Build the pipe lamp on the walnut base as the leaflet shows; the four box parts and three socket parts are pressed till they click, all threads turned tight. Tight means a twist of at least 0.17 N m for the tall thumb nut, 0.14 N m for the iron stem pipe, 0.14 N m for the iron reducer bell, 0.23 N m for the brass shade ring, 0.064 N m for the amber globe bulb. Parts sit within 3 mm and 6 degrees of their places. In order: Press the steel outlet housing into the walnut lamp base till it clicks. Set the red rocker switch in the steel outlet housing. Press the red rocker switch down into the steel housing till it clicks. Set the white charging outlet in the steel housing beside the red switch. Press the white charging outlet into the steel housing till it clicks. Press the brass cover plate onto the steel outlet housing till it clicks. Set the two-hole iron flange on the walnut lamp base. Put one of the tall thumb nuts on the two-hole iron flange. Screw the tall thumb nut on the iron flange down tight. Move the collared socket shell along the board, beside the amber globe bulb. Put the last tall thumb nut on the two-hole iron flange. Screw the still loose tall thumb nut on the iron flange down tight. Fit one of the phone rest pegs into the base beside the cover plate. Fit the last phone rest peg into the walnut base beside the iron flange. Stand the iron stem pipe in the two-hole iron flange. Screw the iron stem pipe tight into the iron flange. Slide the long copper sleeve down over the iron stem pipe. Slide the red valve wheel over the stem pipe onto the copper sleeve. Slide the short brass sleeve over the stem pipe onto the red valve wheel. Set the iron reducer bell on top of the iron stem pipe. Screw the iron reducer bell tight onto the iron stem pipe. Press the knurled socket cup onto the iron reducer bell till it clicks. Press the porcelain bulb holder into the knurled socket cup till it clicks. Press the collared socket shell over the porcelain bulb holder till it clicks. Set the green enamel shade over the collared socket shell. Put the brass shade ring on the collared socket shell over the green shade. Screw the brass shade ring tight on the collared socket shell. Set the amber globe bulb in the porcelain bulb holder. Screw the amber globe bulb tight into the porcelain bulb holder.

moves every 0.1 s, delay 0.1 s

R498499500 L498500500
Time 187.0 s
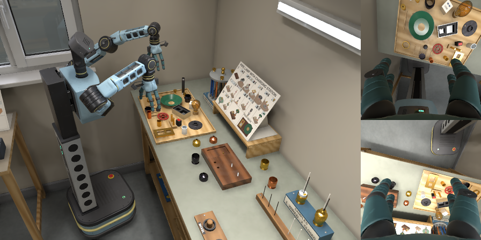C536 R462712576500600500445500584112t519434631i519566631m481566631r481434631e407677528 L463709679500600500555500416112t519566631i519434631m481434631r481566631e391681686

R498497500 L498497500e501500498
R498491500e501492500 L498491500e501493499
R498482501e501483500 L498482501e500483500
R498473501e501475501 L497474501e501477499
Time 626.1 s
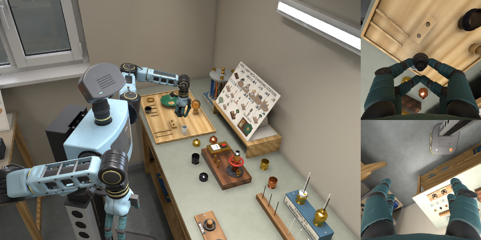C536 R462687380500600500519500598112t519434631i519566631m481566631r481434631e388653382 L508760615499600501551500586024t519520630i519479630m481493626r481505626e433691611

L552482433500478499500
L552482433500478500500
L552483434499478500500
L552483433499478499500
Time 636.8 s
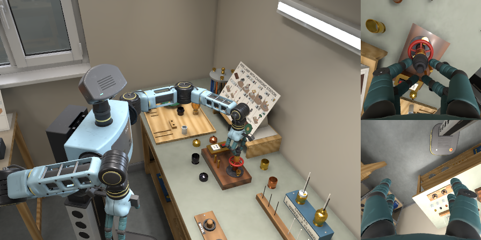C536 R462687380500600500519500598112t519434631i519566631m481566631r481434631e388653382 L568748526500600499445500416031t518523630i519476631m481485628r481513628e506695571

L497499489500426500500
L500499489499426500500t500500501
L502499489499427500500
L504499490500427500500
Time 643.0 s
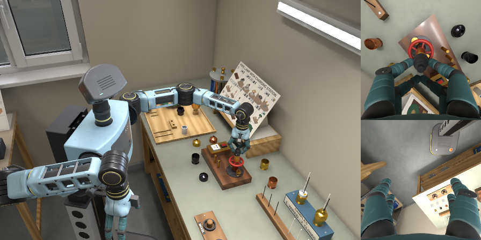C536 R462687380500600500519500598112t519434631i519566631m481566631r481434631e388653382 L573748528500600500404500527025t518521631i519479631m481493627r481505627e507695568

L497499501500486500500t500502500i500498500m500498500r500502500
L495499501500472500500t500504500i500496500m500496500r500504500
L492499501500456500500
L489500500500442500500i500499500r500502500
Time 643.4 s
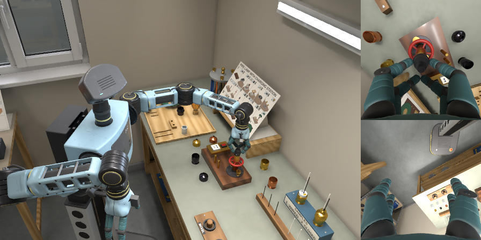C536 R462687380500600500519500598112t519434631i519566631m481566631r481434631e388653382 L572748528500600500400500501032t518524631i519476631m481490627r481508627e507695569

L488500498500433500500t500499500i500501500m500492502r500509502
L488500495500428500500m500490503r500511503
L490499494500427500500i500501500m500490503r500512503
L491500492500426500500m500493502
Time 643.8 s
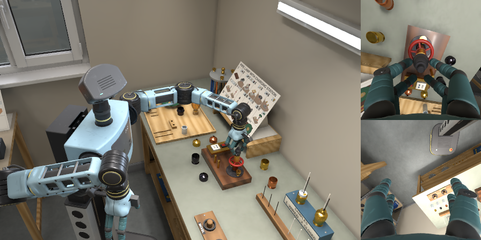C536 R462687380500600500519500598112t519434631i519566631m481566631r481434631e388653382 L568748527500600500428500430031t518523631i519477631m481481629r481518629e506695571

L493500490500426499500r500505502e501497499
L496500489500426499500m500497501r500503501
L498499489500426499500
L500499489499427500500
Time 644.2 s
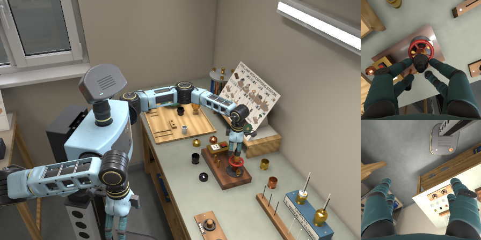C536 R462687380500600500519500598112t519434631i519566631m481566631r481434631e388653382 L567748524500600500494500400031t518523631i519476631m481478631r481522631e506695571

L503499490500426500500
L505499490500426500500
L507499492500426500500
L508499494500427500500
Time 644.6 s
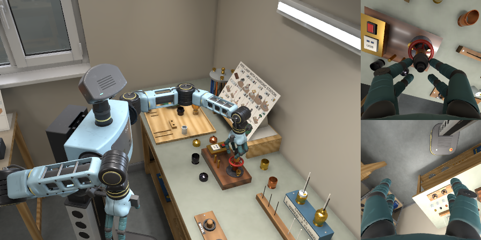C536 R462687380500600500519500598112t519434631i519566631m481566631r481434631e388653382 L569748520500600500578500437031t518523631i519476631m481477631r481523631e508695566

L510500497500427500500
L510500499500426500500
L511500501500426499500
L510499503500426499500
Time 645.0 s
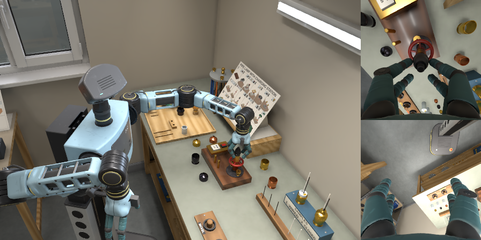C536 R462687380500600500519500598112t519434631i519566631m481566631r481434631e388653382 L572748519499600500600501506031t518523631i519476631m481477631r481523631e509695563

L509499506500427499500
L508499509500427500500
L506500510500427500500
L504500511500426500500
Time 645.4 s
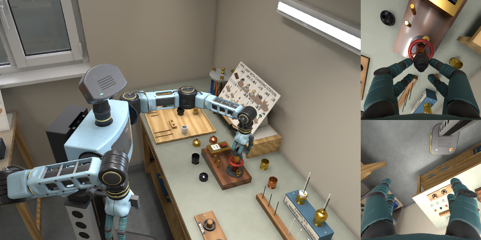C536 R462687380500600500519500598112t519434631i519566631m481566631r481434631e388653382 L576748521500600500554500584031t518523631i519476631m481477631r481523631e509695560

L502500512500426500500
L499499512500426500500
L497499511500433500500
L496499509500445500500
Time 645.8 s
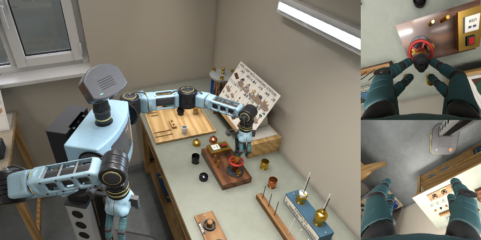C536 R462687380500600500519500598112t519434631i519566631m481566631r481434631e388653382 L576748524500600500483500598031t518524631i519476631m481477631r481523631e509696561

L497499507500462500500
L498499504500479500500
hold
hold
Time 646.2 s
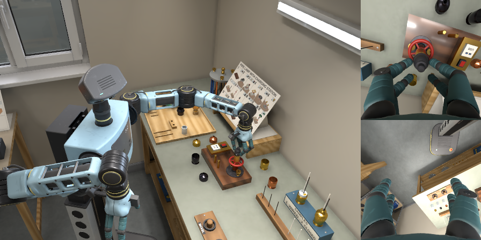C536 R462687380500600500519500598112t519434631i519566631m481566631r481434631e388653382 L576748526500600500443500582031t518523631i519476631m481477631r481523631e509696564

hold
hold
L499500500500506500500t500495500i500505500m500505500r500496500
L500500499500513500500
L501500496500526500500t500497500i500505500
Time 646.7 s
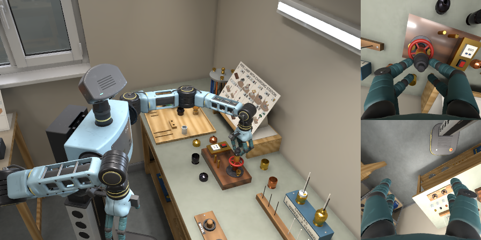C536 R462687380500600500519500598112t519434631i519566631m481566631r481434631e388653382 L576748526500600500445500584028t518522631i519478631m481479631r481521631e509696564

L501500494500540500500t500501499i500500499m500504500r500496500
L501500491500554499500t500495498i500506498m500504499r500497499
L500500490500564499500t500489496i500514495m500512495r500489496
L498499489500569500500t500483495i500522492m500519492r500482493
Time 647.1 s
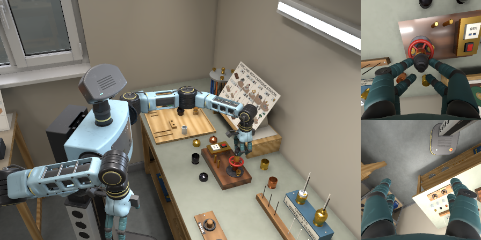C536 R462687380500600500519500598112t519434631i519566631m481566631r481434631e388653382 L576748524500600500489500599027t518522631i519479631m481484631r481517630e509696562

L495499489500572500500t500483494i500523491m500518492r500482492
L493499490500573500500i500523491m500511495
L491499491500573500500r500492496e500496502
L489499493500573500500
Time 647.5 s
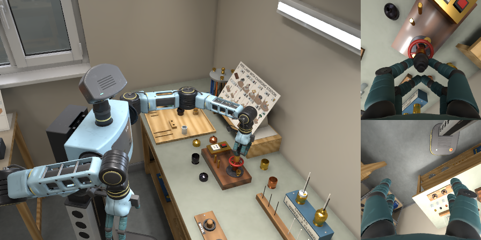C536 R462687380500600500519500598112t519434631i519566631m481566631r481434631e388653382 L575748520500600500572500569024t519520631i519480631m481495626r481507626e509696561

L488499495500572500500
L487499498500573500500
L487499500500573500500
L487499502500573500500
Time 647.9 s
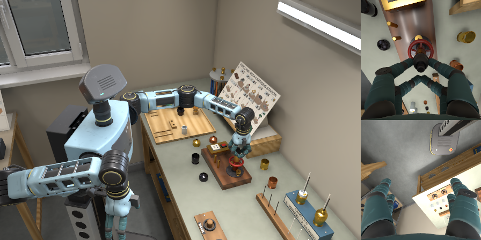C536 R462687380500600500520500598112t519434631i519566631m481566631r481434631e388653382 L571748519501600500600499493024t519520631i519480631m481495626r481507626e509695564

L488499505500572500500
L489499507500572500500
L491499509500573500500
L492499510500573500500
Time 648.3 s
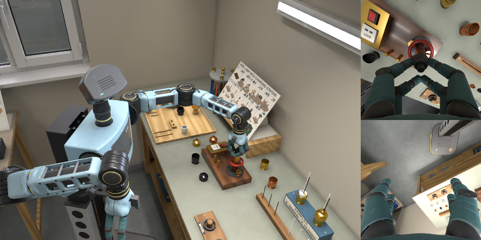C536 R462687380500600500520500598112t519434631i519566631m481566631r481434631e388653382 L568748521501600500562499421024t519520631i519479631m481495626r481507626e507695568

L495499512500573500500
L497499512500573500500
L500499512500573500500
L502499512500573500500
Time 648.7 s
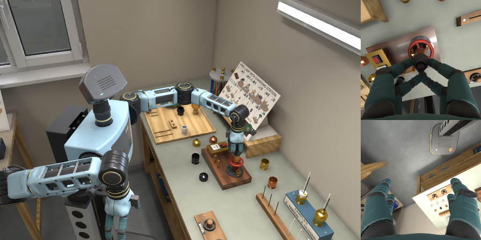C536 R462687380500600500519500598112t519434631i519566631m481566631r481434631e388653382 L567748524500600500483500401024t519520631i519479631m481495626r481507626e506696571

L504499511500573500500
L506499510500573500500
L508499508500573500500
L510499506500573500500
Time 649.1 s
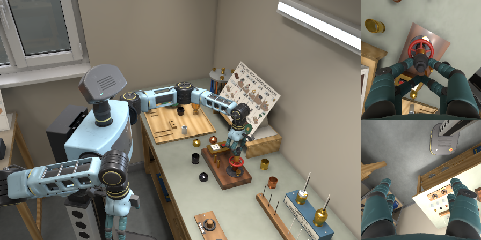C536 R462687380500600500519500598112t519434631i519566631m481566631r481434631e388653382 L569748527500600500422500438024t519520631i519479631m481495626r481507626e506696571

L510499503500571499500
L509499501500561499500
L507499500500547499500e504496492
L504499500500529500500
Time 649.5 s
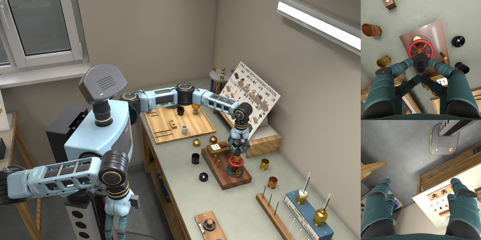C536 R462687380500600500519500598112t519434631i519566631m481566631r481434631e388653382 L572748528500600500401500515024t519520631i519479631m481495626r481507626e507695569

hold
hold
hold
hold
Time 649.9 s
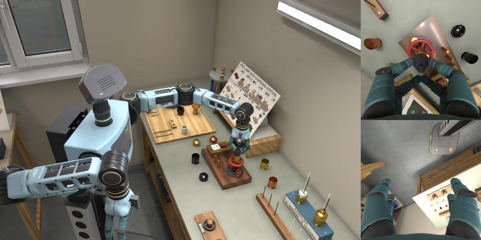C536 R462687380500600500519500598112t519434631i519566631m481566631r481434631e388653382 L573748528500600500404500527024t519520631i519479631m481495626r481507626e507695568

L499499500500497500500t500488496i500518493m500505497r500494497
L498499501500491500500t500496499i500506498m500502499r500498499
L496499501500478500500t500501500i500499500m500499500r500501500
L493499501500464500500t500503500i500497500m500497500r500503500
L490499500500449500500t500503500i500497500m500497500r500503500
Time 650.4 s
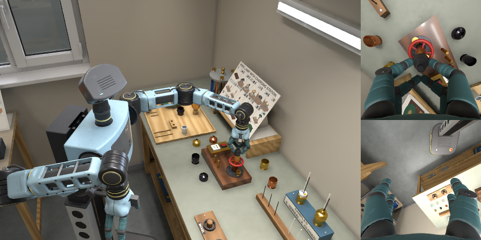C536 R462687380500600500519500598112t519434631i519566631m481566631r481434631e388653382 L572748528500600500401500514027t518522631i519478631m481494626r481508627e507695569

L489499499500437500500
L488499496500430500500i500499500m500495501r500505501
L489500495500427500500t500499500m500490503r500509503
L490500492500427500500m500489503r500510503
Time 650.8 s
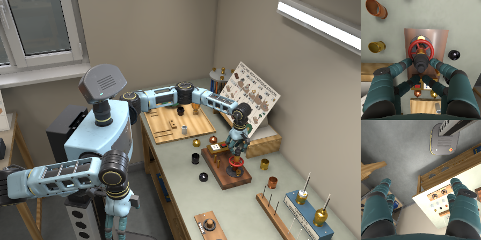C536 R462687380500600500519500598112t519434631i519566631m481566631r481434631e388653382 L569748528500600500416500446032t518524631i519476631m481490627r481512627e506695571

L492500491500427500500t500499500m500490503r500509503
L494500490500426500500m500493502r500506502
L497499489500426500500r500504501
L499499489500426500500m500497501
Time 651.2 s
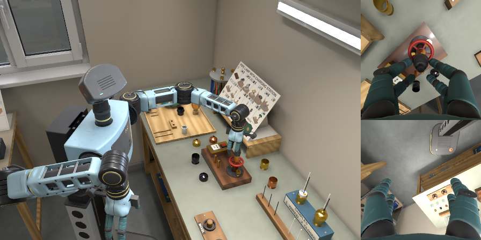C536 R462687380500600500519500598112t519434631i519566631m481566631r481434631e388653382 L567748524500600500484500401031t518523631i519476631m481479630r481521630e506696571

L502499489500426500500e504497490
L504499490500426500500
L506499491500426500500
L508500493500427500500
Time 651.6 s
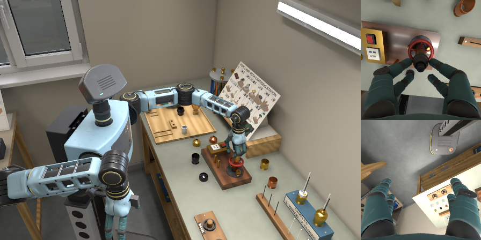C536 R462687380500600500519500598112t519434631i519566631m481566631r481434631e388653382 L568748521500600500555500416031t518523631i519476631m481477631r481523630e507695568

L509500495500427500500
L510500498500426499500
L510499500500426500500
L510499503500426500500
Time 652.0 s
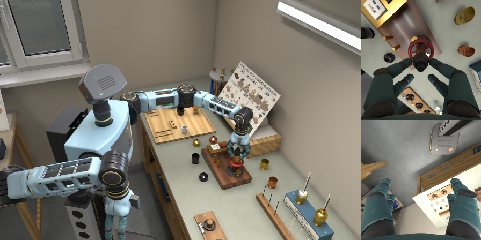C536 R462687380500600500519500598112t519434631i519566631m481566631r481434631e388653382 L571748519500600500599500485031t518523631i519476631m481477631r481523630e509695564

L510499505500427500500
L509500508501427500500
L507500509501427500500
L505500511500426500500
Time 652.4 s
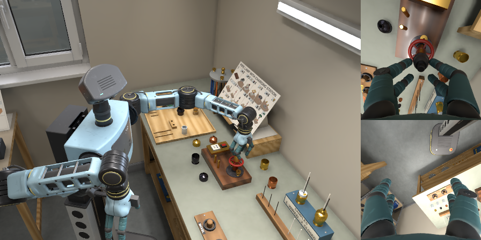C536 R462687380500600500519500598112t519434631i519566631m481566631r481434631e388653382 L575748520500600500577500564031t518523631i519476631m481477631r481523630e509695561

L503499512500426499500
L500499512500426499500
L498499512500429500500
L496499510500439500500
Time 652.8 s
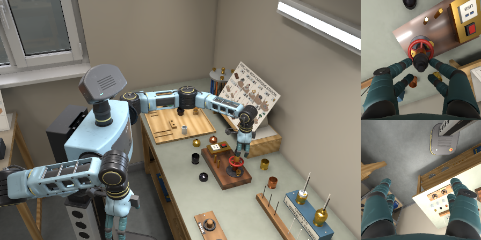C536 R462687380500600500519500598112t519434631i519566631m481566631r481434631e388653382 L576748524500600500493500600031t518523631i519476631m481477631r481523630e509696562

L496500508500452500500
L497500505500471500500
hold
L499499501500495500500
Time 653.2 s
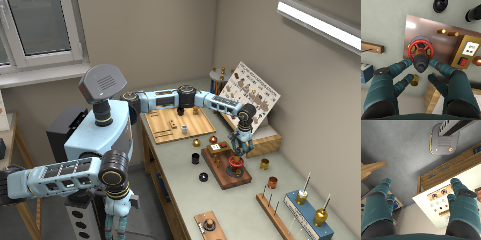C536 R462687380500600500519500598112t519434631i519566631m481566631r481434631e388653382 L575748526500600500444500583031t518523631i519476631m481477631r481523630e508696564

hold
hold
hold
L499499500500506500500t500496500i500505500m500504500r500496500
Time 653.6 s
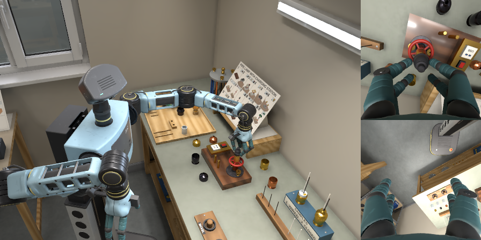C536 R462687380500600500519500598112t519434631i519566631m481566631r481434631e388653382 L575748526500600500442500582031t518523631i519476631m481477631r481523630e509696564

L500499499500513500500
L501500497500527500500t500501500i500505500
L501500494500540500500t500501500i500499500m500504501r500496501
L501500492500554500500t500498499i500502499m500501500r500500501
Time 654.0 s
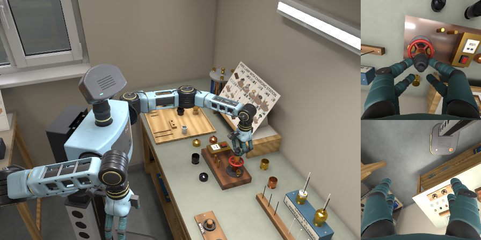C536 R462687380500600500519500598112t519434631i519566631m481566631r481434631e388653382 L576748526500600500458500591028t518523631i519478631m481481631r481519630e509696563

L500500491500564500500t500491498i500510497m500508498r500492498
L498499490499570500500t500485495i500520493m500516493r500485493
L495499489499572500500t500484495i500524491m500520491r500480491
L493499490500573500500m500515493r500485493
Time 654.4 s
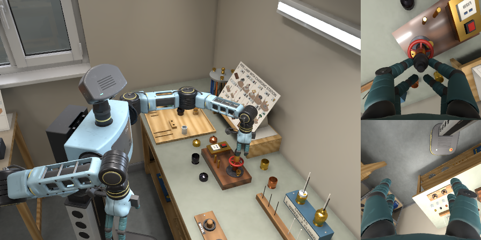C536 R462687380500600500519500598112t519434631i519566631m481566631r481434631e388653382 L576748522500600500538500592024t519520630i519480631m481494626r481507626e509696561

L491499491500573499500t500484495i500524490
L489499493500573499500
L488499495500573500500e498496507
L487499498500573500500
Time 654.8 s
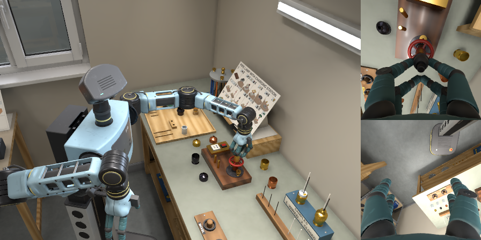C536 R462687380500600500519500598112t519434631i519566631m481566631r481434631e388653382 L573748519501600500594499534024t519520631i519480631m481494626r481506626e509696562

L487499500500573500500
L487499503500573500500
L488499505500573500500
L489499507500573500500
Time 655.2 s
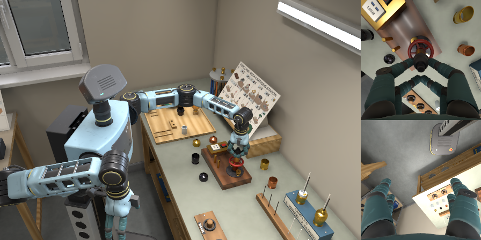C536 R462687380500600500519500598112t519434631i519566631m481566631r481434631e388653382 L569748520501600500588499453024t519520631i519480631m481494626r481506626e508695566

L491499509500573500500
L493499510500573500500
L495499512500573500500
L497499512500573500500
